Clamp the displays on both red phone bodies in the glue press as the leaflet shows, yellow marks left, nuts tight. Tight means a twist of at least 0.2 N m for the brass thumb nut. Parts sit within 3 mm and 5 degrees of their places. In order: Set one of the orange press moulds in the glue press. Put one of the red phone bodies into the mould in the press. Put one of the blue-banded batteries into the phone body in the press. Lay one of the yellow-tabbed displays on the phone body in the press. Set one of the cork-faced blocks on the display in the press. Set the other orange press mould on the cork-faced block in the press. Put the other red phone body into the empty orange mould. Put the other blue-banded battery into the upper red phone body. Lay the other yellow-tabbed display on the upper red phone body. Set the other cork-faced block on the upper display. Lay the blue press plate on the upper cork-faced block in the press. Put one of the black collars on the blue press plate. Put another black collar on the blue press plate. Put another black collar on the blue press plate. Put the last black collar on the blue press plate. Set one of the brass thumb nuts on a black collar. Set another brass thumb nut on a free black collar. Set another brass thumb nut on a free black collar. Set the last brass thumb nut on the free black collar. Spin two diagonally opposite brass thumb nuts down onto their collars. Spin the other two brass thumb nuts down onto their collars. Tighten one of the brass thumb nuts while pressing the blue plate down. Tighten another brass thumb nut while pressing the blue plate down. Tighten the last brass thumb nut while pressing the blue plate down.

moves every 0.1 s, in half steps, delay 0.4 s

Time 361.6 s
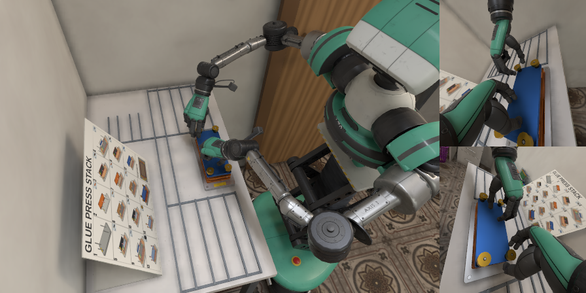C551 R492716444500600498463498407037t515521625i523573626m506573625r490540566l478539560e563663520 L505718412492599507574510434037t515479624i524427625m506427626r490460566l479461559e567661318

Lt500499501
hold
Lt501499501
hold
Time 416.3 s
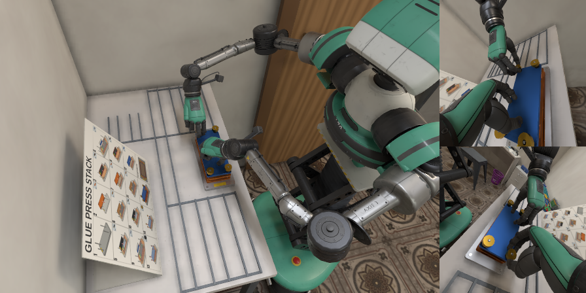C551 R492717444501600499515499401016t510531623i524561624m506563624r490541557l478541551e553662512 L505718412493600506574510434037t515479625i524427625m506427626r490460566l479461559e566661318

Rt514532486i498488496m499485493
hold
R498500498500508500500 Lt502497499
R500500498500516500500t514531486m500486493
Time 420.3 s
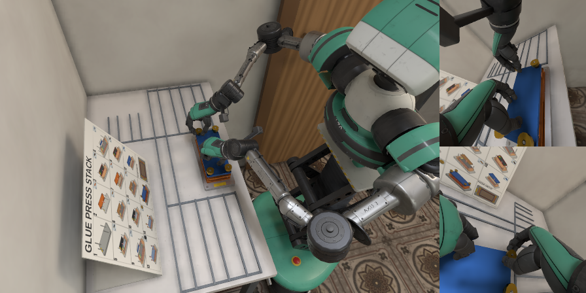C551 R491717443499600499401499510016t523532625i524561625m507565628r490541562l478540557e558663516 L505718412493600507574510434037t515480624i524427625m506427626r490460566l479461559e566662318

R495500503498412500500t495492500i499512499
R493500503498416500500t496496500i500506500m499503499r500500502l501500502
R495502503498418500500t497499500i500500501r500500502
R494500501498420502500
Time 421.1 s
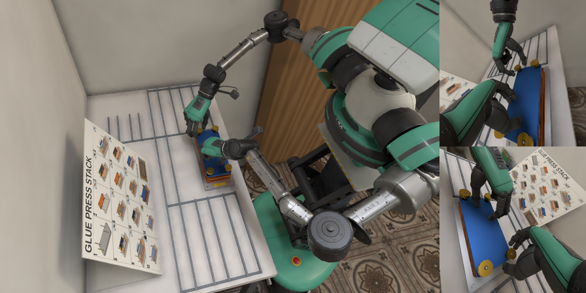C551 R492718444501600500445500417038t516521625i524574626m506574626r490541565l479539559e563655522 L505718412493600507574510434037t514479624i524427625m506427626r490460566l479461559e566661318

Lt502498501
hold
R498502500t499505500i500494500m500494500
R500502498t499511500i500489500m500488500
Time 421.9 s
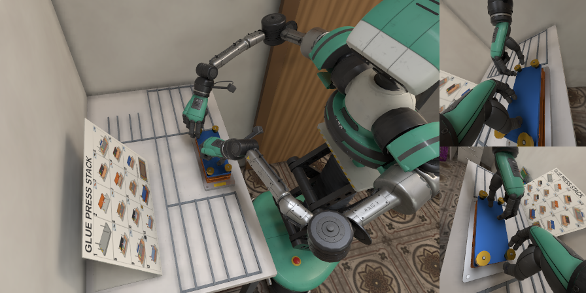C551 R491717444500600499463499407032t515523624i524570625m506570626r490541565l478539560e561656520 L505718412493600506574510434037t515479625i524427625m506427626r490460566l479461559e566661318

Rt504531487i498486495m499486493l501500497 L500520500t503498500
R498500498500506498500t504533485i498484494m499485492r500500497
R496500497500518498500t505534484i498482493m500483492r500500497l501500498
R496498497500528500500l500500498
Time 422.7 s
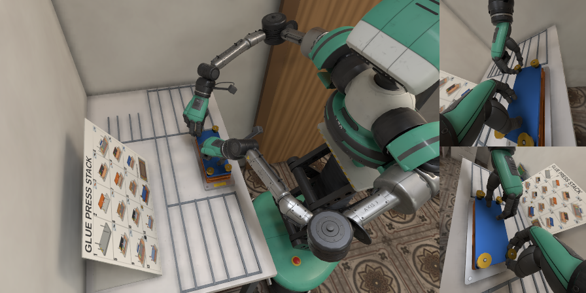C551 R492717444501600499456500410016t513531624i525562624m506562624r490541561l479539556e561656521 L505718412493600506574509434037t515479625i524427625m506427626r490460566l479461559e566661318

Rt510529488i497488496m499485494l500501498
Rt510528489m500486494r499501498
R496500499500508500500t510527489i497489496m500487494l500501499 Lt503498501
R496500499500522500500t510526490r499501499l500501499 L500516500
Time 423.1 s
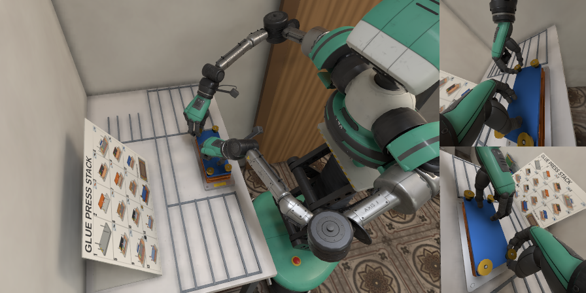C551 R492717444501600499443500418016t511531623i524561624m506563625r491541558l479540553e563655522 L505718412493600506574509434037t515479624i524427625m506427626r490460566l479461559e566661318

R496500497500528500500m500488495r500501499 L500518500
Ri498490497 Lt503498501
Rr500501500
Rt504527489i499490497m499486494
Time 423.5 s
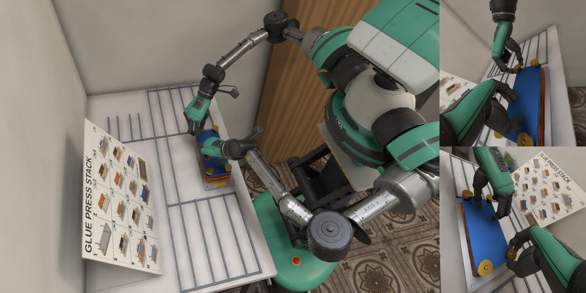C551 R492717444501600499440500420016t511531624i524561625m506563625r490542556l478541551e563655522 L505718412493600506574510434037t515479624i524427625m506427626r490460566l479461559e566661318

Rt503527489
R496500501500508500500
R496500501500526500500i498491496
R494500501500544500500t502526490
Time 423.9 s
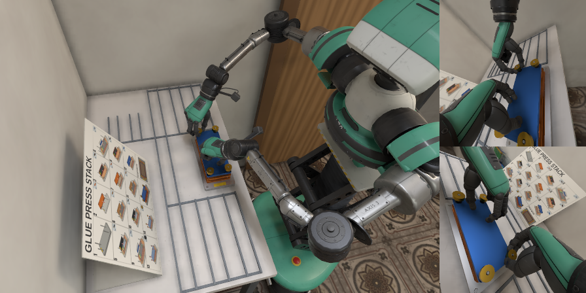C551 R492717443501600499433500426015t517531624i523560625m506563625r490543556l478542551e564655522 L505718412493600506574510434037t515479624i524427625m506427626r490460566l479461559e567661318

R493500503500552500500
R493500503500552500500i498493497
R491500504502554500500
R498502502500496500500t509526490i499494498m499483493 Lt503500501
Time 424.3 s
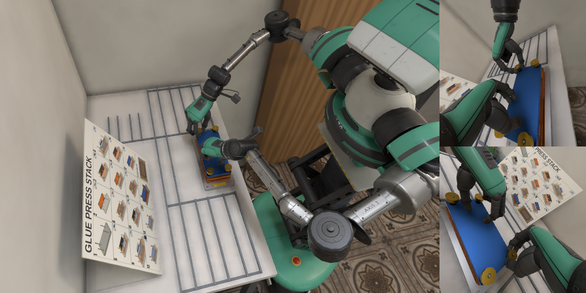C551 R492717443501600499424500435015t516531624i524559624m506563625r490543556l478542551e564655523 L505718412493600506574510434037t515479624i524427625m506427626r490460566l479461559e567661318

R498502502
hold
Lt503499500
hold
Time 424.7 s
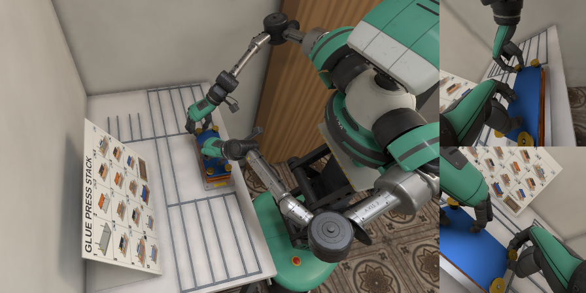C551 R492717443501600499407500463015t510531623i523558624m506565626r490543556l478542551e563657522 L505718412493600507574510434036t515478624i524427625m506427626r490460566l479461559e567661318

hold
R496502501500512498500
R494500501502524500500
R494500501502522500500
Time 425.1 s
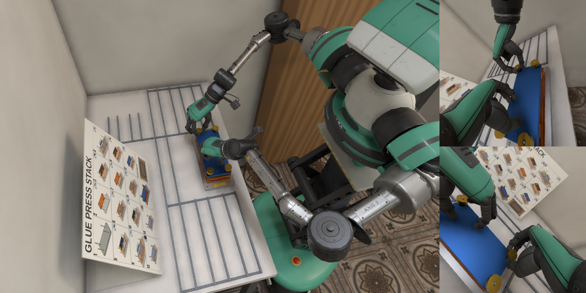C551 R492717443500600499412500452015t513531624i524559624m505564626r490543556l478542551e564656522 L505718412493600506574510434037t515479625i524427625m506427626r490460566l479461559e566661318

hold
hold
Rt510525491m500485493 Lt502499501
R493500503
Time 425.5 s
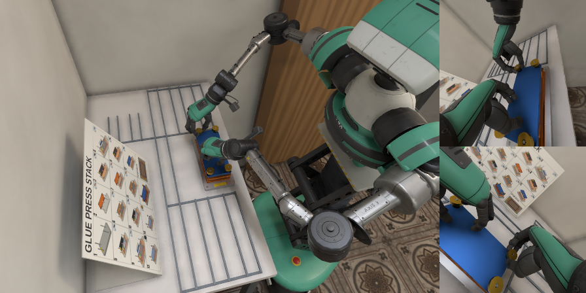C551 R492717443501600499409500459015t513531624i524559624m505564626r490543556l478542551e563656522 L505718412493600506574510434037t515479624i524427625m506427626r490460566l479461559e566661318

hold
Rt511525491
hold
Lt502500500
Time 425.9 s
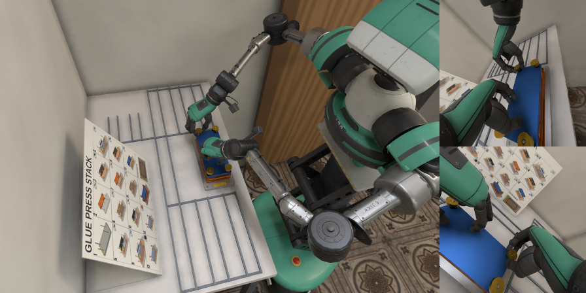C551 R492717443501600499407500463015t512531624i524558624m505564626r490543556l478542551e563657522 L505718412493600506574510434037t515479624i524427625m506427626r490460566l479461559e567661318

hold
hold
L500506500t502500500
L500490500
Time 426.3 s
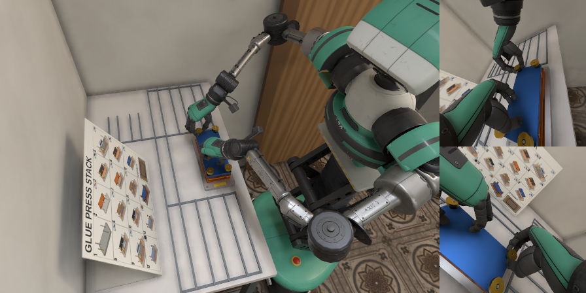C551 R492717443501600499407500462015t512531624i524559624m505564625r490543556l478542551e563657522 L505718412493600506574510434037t515479625i524427625m506427626r490460566l479461559e566661318

R493500503 L512466492500500500500t502501500
Rt511526490i497493498 L527446477497500495500t500501500
R495500503 L544460462493500493500t498501500
L554486456492500490500
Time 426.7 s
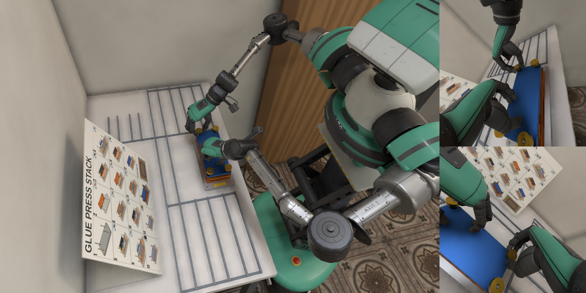C551 R492717443501600499407500462015t513530624i524558624m505563625r490543556l478542551e563657522 L505718412493600506574509434036t516478624i524427625m506427626r490460566l479461559e567661318

L546510464494500491500
L529524477
L513532488e507504493
L505530497498500498500
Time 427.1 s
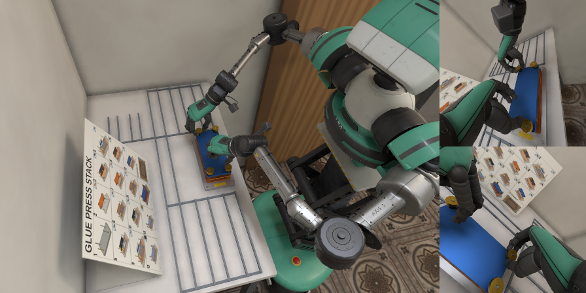C551 R492717443501600499407500462016t513530624i524559625m505563625r490543556l478542551e563657522 L512710406496600503575505434037t516479624i524427625m506427626r490460566l479461559e569657313

Rt511525490m500487494 L500520500
hold
hold
hold
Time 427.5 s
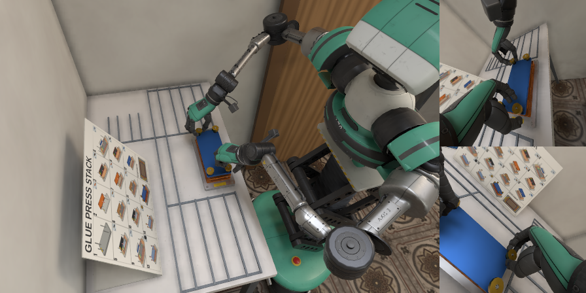C551 R492717443501600499407500462016t513530624i524560625m505563625r490543556l478542551e563657522 L518715401499600501575501433037t515479624i524427625m506427626r490460566l479461559e573658308

Rt512526490i498492497
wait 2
L500500500
Rt511527490i498491497
Rt505525490m500486493
Rt496521492i498492497m500485493
R500500502500500500500t491508497m500490496
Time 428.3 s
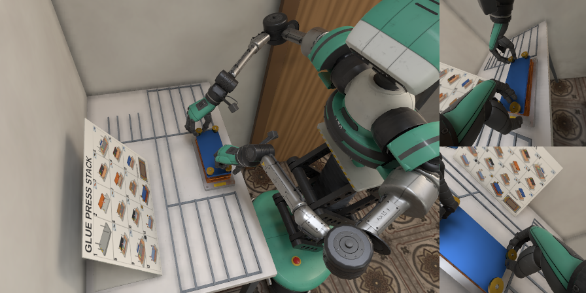C551 R492717443501600499407500462016t514530624i524560625m506563625r490543556l478542551e563657522 L518716402500600501575500434037t515479624i524427625m506427626r490460566l479461559e572658308

R502498502i499495497m500491496 L502498502
hold
hold
Rt492510496i499492498m500488495
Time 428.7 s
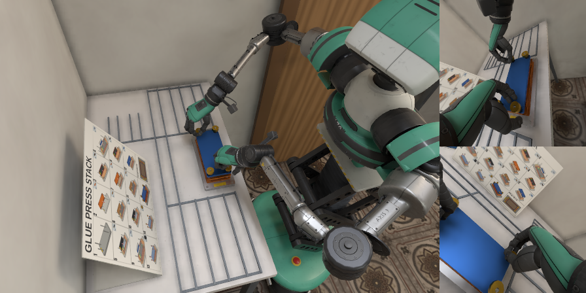C551 R491718442501600499407500463000t528547619i522556624m506560624r490543556l478542551e563657521 L518716401500600501575500434037t515479624i524427625m506427626r490460566l479461559e572658308

Rt495507497i500493498m500489495
Rt493495502i500502501m500497499r500500503l500500502
Rt491480505i501513502m500508500r500498507l501497505
Rt490475505i501516502m500512501r500498506l501498508
Rt488474504i501514501m500513500l501498506
Rt487480501m500507500r500500502
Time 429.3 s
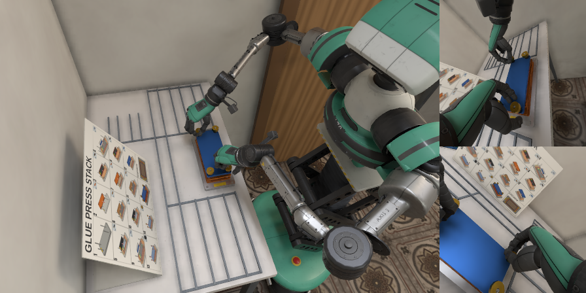C551 R491718442501600499407500462000t527547619i522556623m506560625r490543556l478542551e563657521 L518716401500600501575500434037t515479624i524427625m506427626r490460566l479461559e572658308

Rt495494500m500502500r500500502l500500502
Rt499501500r500500502l500500501
Rt502504500r500500502
Rt501503500
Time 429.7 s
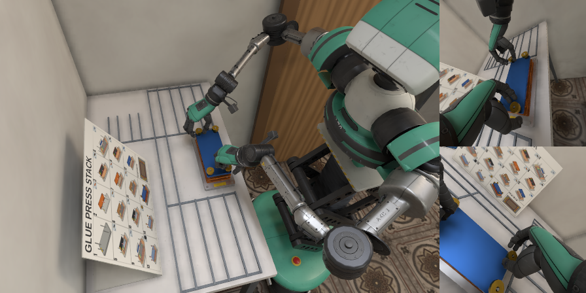C551 R491717443501600499407500463026t521528624i524569625m506569625r490541562l479539557e563657521 L518716402500600501575500434037t515479624i524427625m506427626r490460566l479461559e572658308

Rt501502500r500499501
Rr500499501
R502492500
R502472498
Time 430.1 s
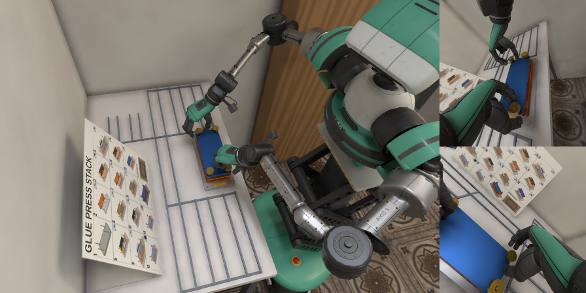C551 R491718443501600499407500463039t514519624i524573625m506573625r490541565l478539560e563657521 L518716402500600501575500434037t515479624i524427625m506427626r490460566l479461559e572658308

R505462497500494500500
R508470491500482502500
R511484488497470504500
R513492486495464503500
R513496486495462503500
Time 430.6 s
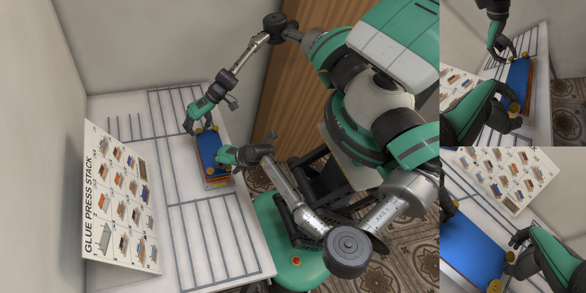C551 R491715443501600499407500463037t515521624i524573625m506573625r490540566l479539560e563656522 L518716402500600501575500434037t515479624i524427625m506427626r490460566l479461559e572658308

R513498484495460503500
R514498482495460503500
R514498482495462505500
R514500482495462505500
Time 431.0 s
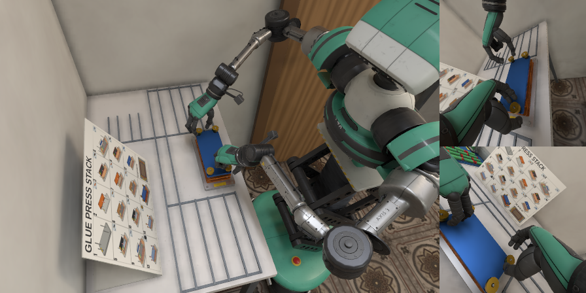C551 R494711440499600497418497443037t515521624i524573625m506573625r490540566l479539560e564654523 L518716402500600501575500434037t515479624i524427625m506427626r490460566l479461559e572658308

R513502484495462503500
R511504486497464504500
R508506489497468504500
R508508491498476502500
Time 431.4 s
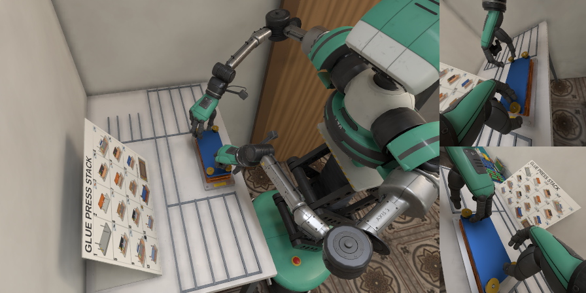C551 R496710436497600493438493422037t515521624i524573625m506573625r490540566l479539560e565654524 L518716402500600501575500434037t515479624i524427625m506427626r490460566l479461559e572658308

R505510493498488502500
R505514493500494500500
R505518497500498500500
R502520498
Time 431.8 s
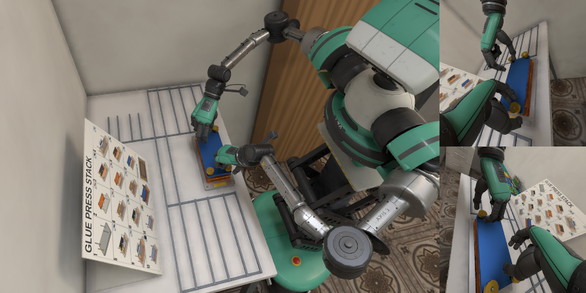C551 R498711433497599490459489409037t515521624i524573625m506573625r490540566l479539560e564655522 L518716402500600501575500434037t515479624i524427625m506427626r490460566l479461559e572658308

R500520500
R500520500
R500520500
R502516498
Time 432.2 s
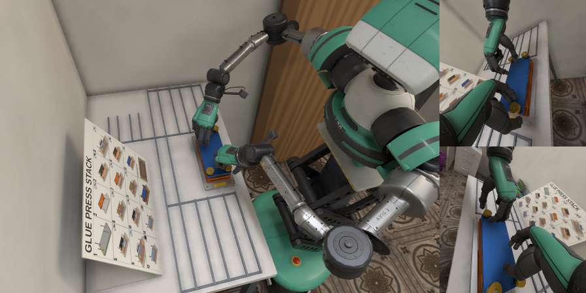C551 R499714432497599489463489408037t515521624i524573625m506573625r490540566l479539560e563657522 L518716402500600501575500434037t515479624i524427625m506427626r490460566l479461559e572658308

hold
hold
hold
hold
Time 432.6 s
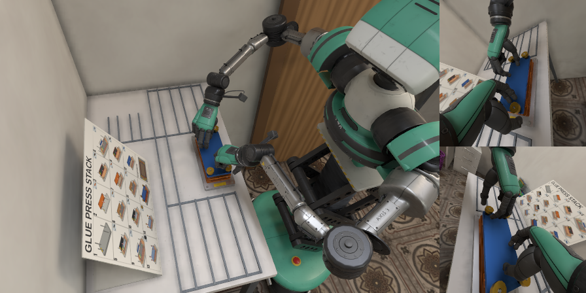C551 R499718432497599489463489408038t515521624i524573625m506573625r490540566l479539560e563658521 L518716402500600501575500434037t515479624i524427625m506427626r490460566l479461559e572658308

R500512500
R500514498
hold
Rt500500501
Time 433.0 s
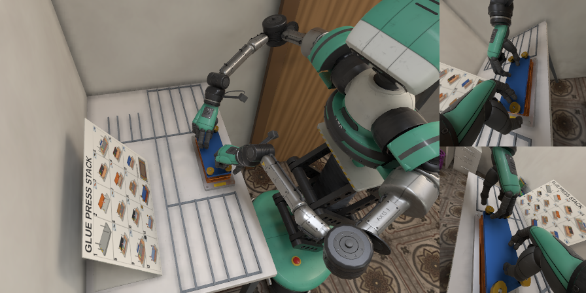C551 R499718432497599490463489408037t515521624i524573625m506573625r490540566l479539560e563658521 L518716402500600501575500434037t515479624i524427625m506427626r490460566l479461559e572658308

hold
hold
R502516500
R502518500t500501500 L493500503
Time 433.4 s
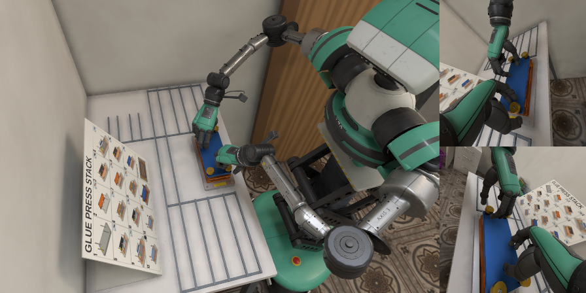C551 R499718432497599490463489408038t515520624i524573625m506573625r490540566l479539560e563658521 L518716402500600501575500434037t515479624i524427625m506427626r490460566l479461559e572658308

L482498509
L471498511
L471498504
L473498501
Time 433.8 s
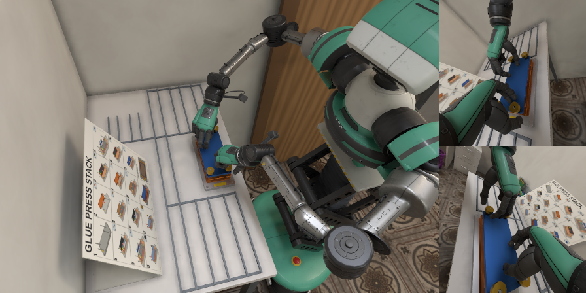C551 R499718432497599490463489408038t515520625i524573625m506573625r490540566l479539560e563658521 L518716402500600501575500434037t515479624i524427625m506427626r490460566l479461559e572658308

L473500505
L477500514t499493499
R500518500t501501501 L482500521t501491499
L493498527t503490499
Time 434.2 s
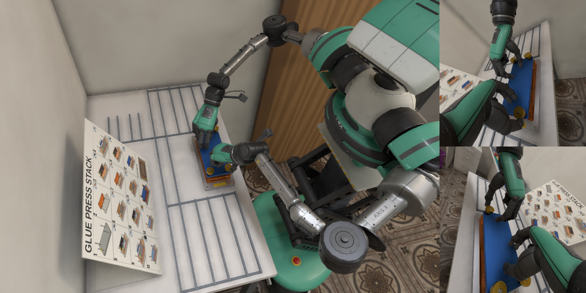C551 R499718432497599490463489408037t515521624i524573625m506573625r490540566l479539560e563658521 L514716403500600500575500434042t516484625i524427625m506427626r490460566l479461559e570658311

L503498527t506489499
Rt501502500 L513500527t509491500
L522502521t511495500
L526502511t512501501
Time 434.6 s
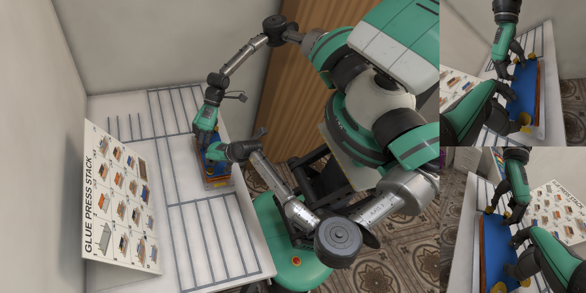C551 R499718432497599490463490408038t515520624i524573625m506573625r490540566l479539560e563658521 L510716405500600500575500434042t509484624i524427625m506427626r490460566l479461559e568658314

R502516498 L527502499t508506501
Rt500501500 L521504488t504508502
R502518498 L512502480t498506501
L504502478t495506501
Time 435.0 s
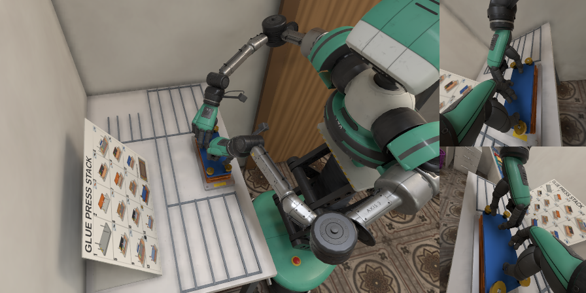C551 R499718432497599490462490408038t516521625i524573625m506573625r490540566l479539560e563658521 L512716409500600501574501433028t513470623i524427625m506427626r490460566l479461559e567659316

Rt500501501 L496500477t494504500e507490485
L488500479t493504500
R500518498 L477500481t493502500
L473500491t495499500
